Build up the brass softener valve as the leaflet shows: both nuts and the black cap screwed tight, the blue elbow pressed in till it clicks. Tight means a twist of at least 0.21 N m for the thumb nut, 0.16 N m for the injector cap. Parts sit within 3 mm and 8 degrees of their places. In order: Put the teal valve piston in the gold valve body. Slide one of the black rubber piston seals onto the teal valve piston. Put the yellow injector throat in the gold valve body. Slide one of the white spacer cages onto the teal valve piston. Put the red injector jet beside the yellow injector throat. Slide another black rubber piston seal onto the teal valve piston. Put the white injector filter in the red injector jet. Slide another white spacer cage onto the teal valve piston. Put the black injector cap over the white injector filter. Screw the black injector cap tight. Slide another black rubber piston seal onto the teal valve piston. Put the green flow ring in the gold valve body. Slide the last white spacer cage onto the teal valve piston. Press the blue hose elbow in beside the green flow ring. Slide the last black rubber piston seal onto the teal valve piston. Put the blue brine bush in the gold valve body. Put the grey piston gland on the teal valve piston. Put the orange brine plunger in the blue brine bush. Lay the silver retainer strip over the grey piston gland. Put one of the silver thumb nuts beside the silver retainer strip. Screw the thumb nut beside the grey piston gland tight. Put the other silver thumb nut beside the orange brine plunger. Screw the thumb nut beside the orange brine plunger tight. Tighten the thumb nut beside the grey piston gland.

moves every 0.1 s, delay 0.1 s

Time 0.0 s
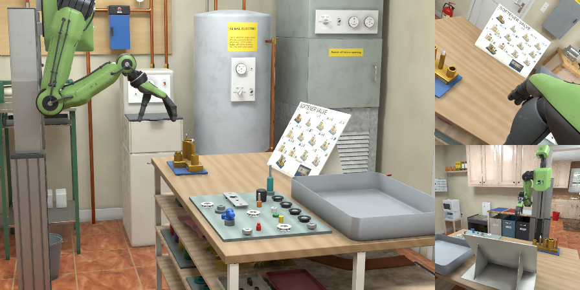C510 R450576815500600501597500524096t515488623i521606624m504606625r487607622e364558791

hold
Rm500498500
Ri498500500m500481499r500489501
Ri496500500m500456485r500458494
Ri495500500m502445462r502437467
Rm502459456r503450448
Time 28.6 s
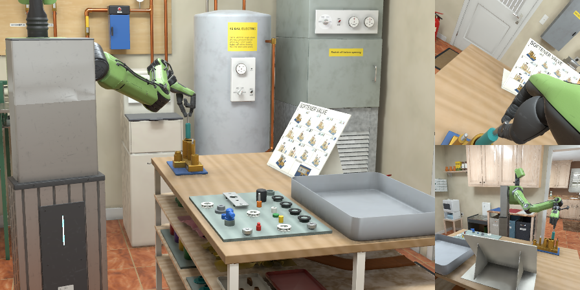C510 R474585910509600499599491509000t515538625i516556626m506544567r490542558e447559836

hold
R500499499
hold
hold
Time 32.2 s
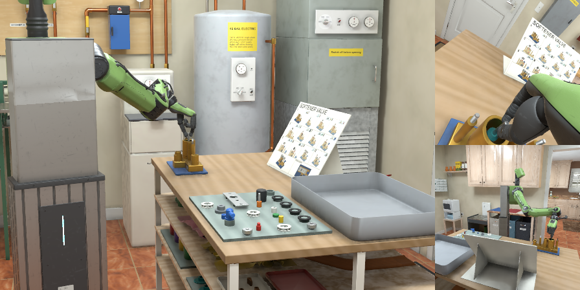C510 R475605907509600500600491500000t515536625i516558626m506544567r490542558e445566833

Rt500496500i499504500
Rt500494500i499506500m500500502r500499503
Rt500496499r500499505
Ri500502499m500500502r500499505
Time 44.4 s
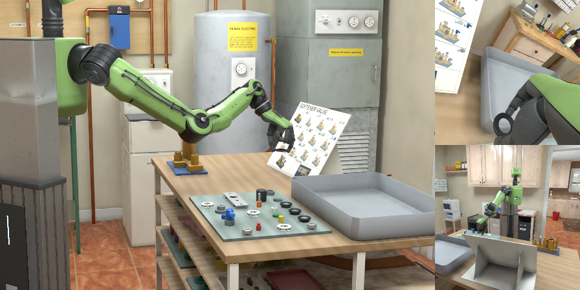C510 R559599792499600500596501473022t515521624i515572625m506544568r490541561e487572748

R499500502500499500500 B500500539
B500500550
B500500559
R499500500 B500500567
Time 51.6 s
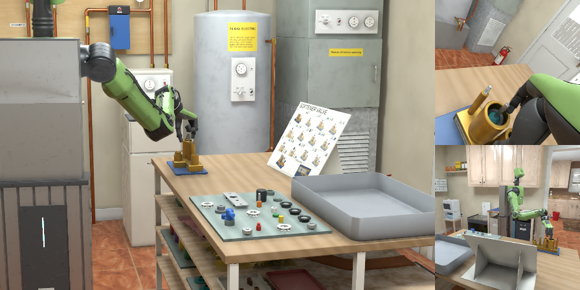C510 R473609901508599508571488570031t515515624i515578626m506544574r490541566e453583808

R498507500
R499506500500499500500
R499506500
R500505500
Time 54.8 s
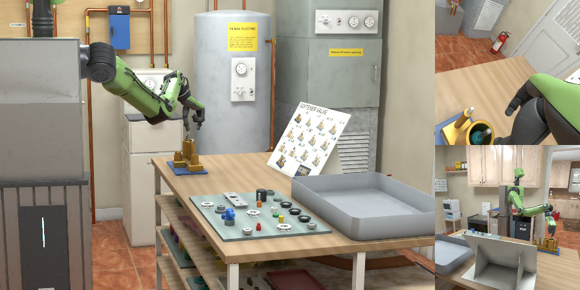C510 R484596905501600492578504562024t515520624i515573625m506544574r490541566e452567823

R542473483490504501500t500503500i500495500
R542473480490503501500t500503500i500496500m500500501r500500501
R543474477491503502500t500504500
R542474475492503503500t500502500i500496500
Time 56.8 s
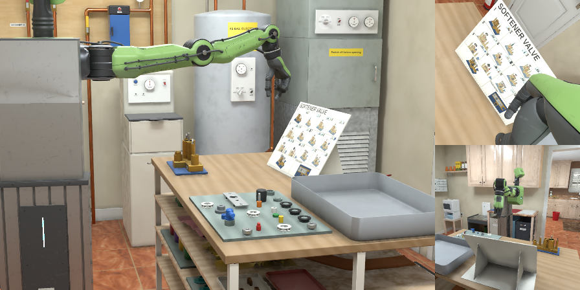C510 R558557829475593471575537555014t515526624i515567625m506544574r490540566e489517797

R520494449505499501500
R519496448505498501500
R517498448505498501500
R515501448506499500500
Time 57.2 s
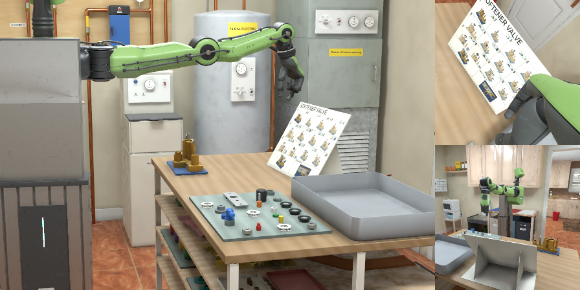C510 R566555807474594478573534560014t515526624i515567625m506544574r490540566e494515783

R513504447506499500500
R511508447506499499500
R510513448506499499500
R507517448506499499500
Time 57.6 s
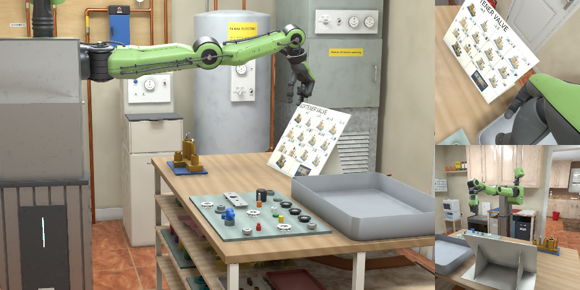C510 R571559785475596487572528564014t515526624i515567625m506544574r490540566e497518768

R504521449505498499500
R503523451505499498500
R501527453505499498500
R498530454505499498500
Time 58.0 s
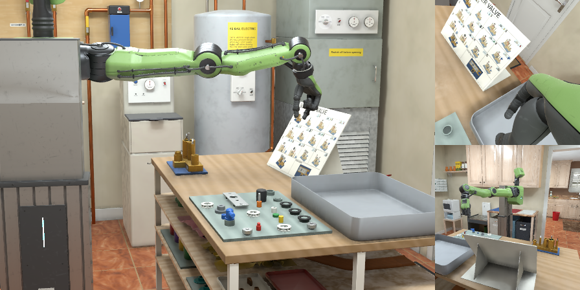C510 R573568767477597493571522567014t515526624i515567625m506544574r490540566e497522758

R496531456505499498500
R495532457504499497500
R494533457503500496500
R492533458503500496500
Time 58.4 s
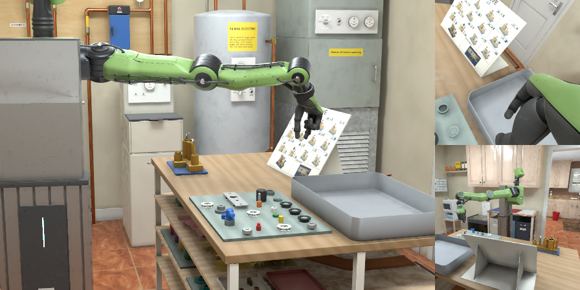C510 R571583746481598500571513569014t515526624i515567625m506544574r490540566e495533744

R490534459503500496500
R488535460502501495500
R486536461502501495500
R484536463501501495500
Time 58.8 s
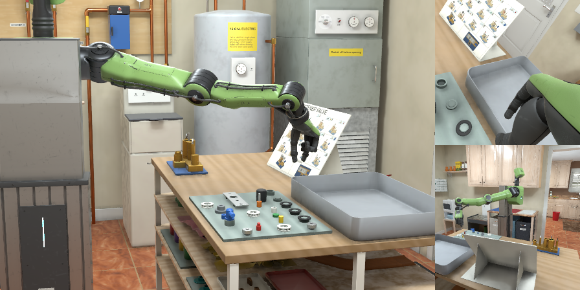C510 R566598729488599504572506569014t515526624i515567625m506544574r490540566e491544736

R482537464500501494500
R481537466499502494500
R479537469499503494500
R479535472498503495500
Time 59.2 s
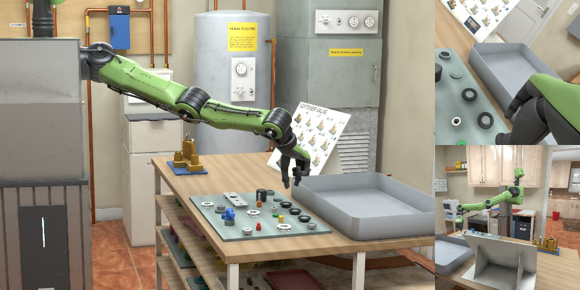C510 R558614714497600504574499567014t515526624i515567625m506544574r490540566e485558733

R481530478497502496500
R486522484497501497500
R492512491
hold
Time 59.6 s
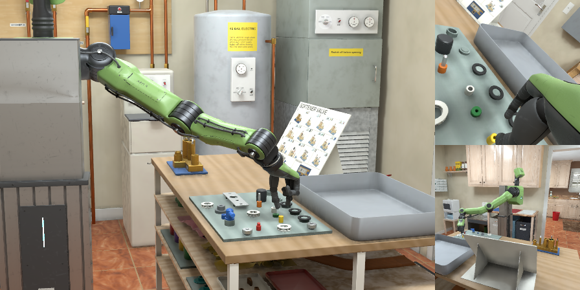C510 R552624707502600501576498565014t515526624i515567625m506544574r490540566e481565733

hold
hold
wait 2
R501499501
hold
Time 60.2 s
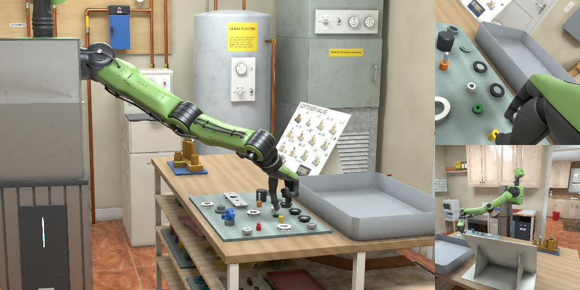C510 R552624707502600501576498565014t515526624i515567625m506544574r490540566e481565733

hold
hold
R499508499500503500500
R498516498500506499500
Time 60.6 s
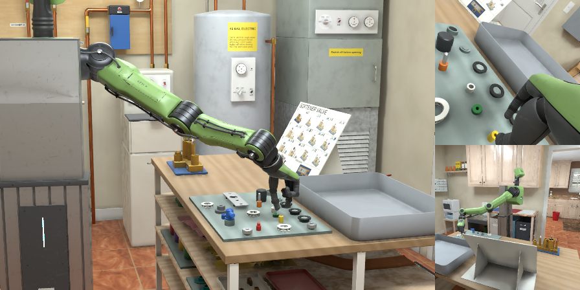C510 R552625707502600501577498564014t515526624i515567625m506544574r490540566e481565733

R498518498500507500500
R499513498500505500500
R499509499500504500500
R499507499
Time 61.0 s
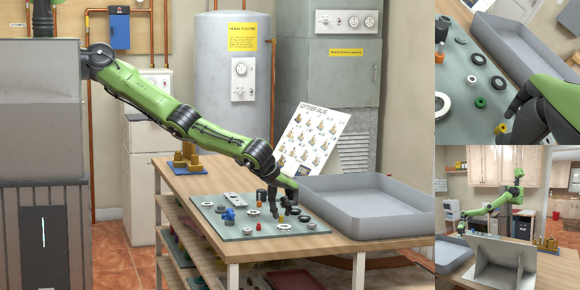C510 R552631706502600501582498558014t515526624i515567625m506544574r490540566e479568734

hold
hold
hold
R500500500500501500500t500504500i500495500
hold
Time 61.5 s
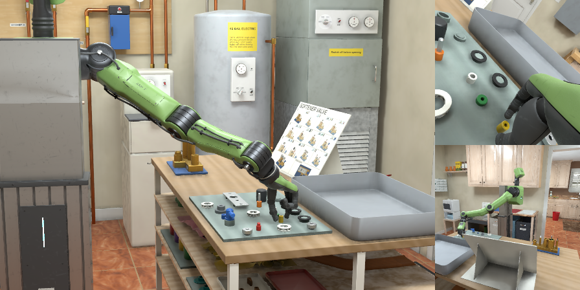C510 R552632706502600501582498557013t515527624i515567625m506544574r490540566e479569734

R500500500t500504500i500495500
Rt500503500i501495500
Rt500503500i501495500
Rt500503500i501495500
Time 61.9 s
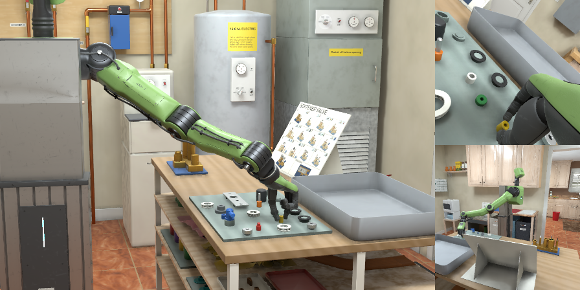C510 R552632706502600501583498556005t515532624i516560626m506544574r490540566e479568734

Rt500503500i500495500
Rt500501500i500498499
Rt501505499i501495498m500500497r500500498
Rr500500497
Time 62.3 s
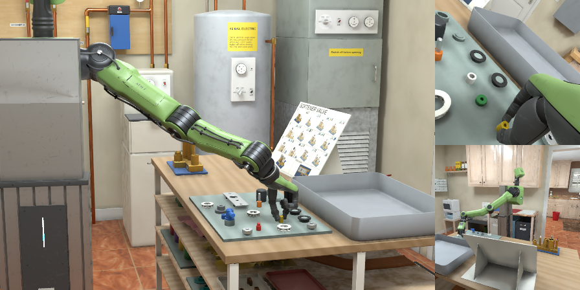C510 R552632706502600501583498556004t515532624i516558625m506544574r490540566e479568734

Rt501507498i501494498m500500497
Rm500500497r500500497
Rm500500497r500500497
Rm500500497
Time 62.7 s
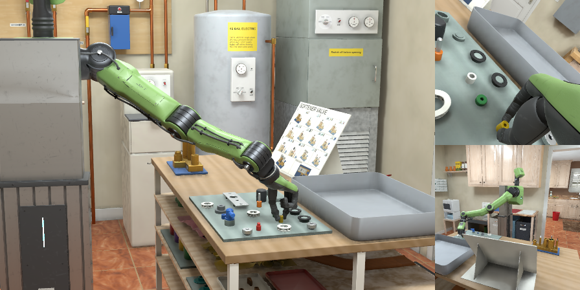C510 R552632706502600501583498556003t515533624i516557625m506544570r490540562e479568734

Rm500500497r500501498
R500495500500498500500
R500488500500496500500
R505479504501495501500
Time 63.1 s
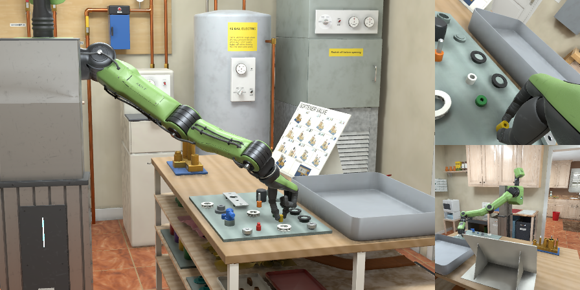C510 R552630706502600501581498559003t515533624i516557625m506544567r490541560e479568733

R513472512502496502500
R520466519502497504500
R523462525502497505500
R522460529501497506500
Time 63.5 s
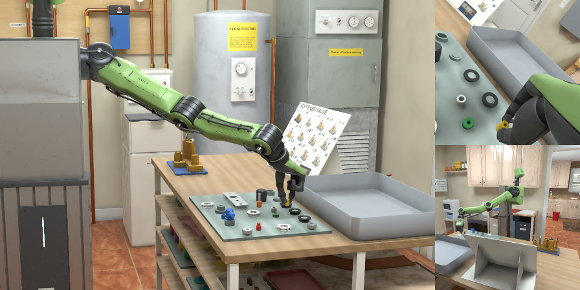C510 R558619712497600503578500562003t515533624i516557625m506544567r490541560e483561732

R520460531500498506500
R518460533500498506500
R516460534499499505500
R514460536499499505500
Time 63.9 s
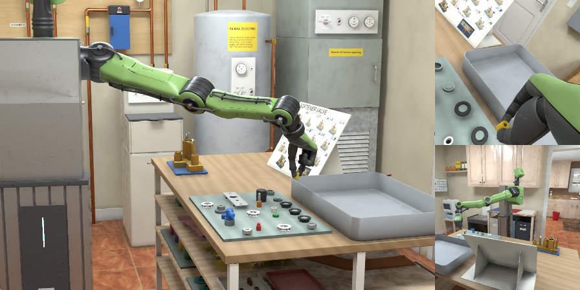C510 R567599727488599503576508565003t515533624i516557625m506544567r490541560e491544735

R512461537498499505500
R510462538497499504500
R509463539496500504500
R508463539496501503500
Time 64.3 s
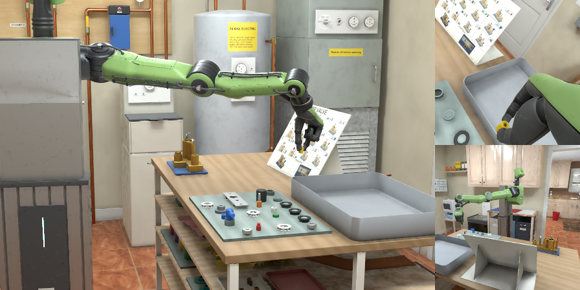C510 R571583743481598498574516565003t515533624i516557625m506544567r490541560e495532743

R506463540496501503500
R504465542495501502500
R502468544494500502500
R500471547494500502500
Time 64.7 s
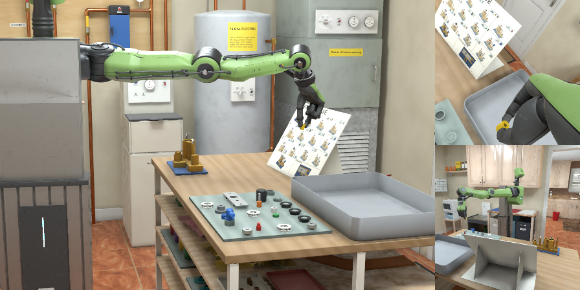C510 R573568761477597491574523563003t515533624i516557625m506544567r490541560e497523754

R498475549494501502500
R495479550493501502500
R492483551493501502500
R490487553493501501500
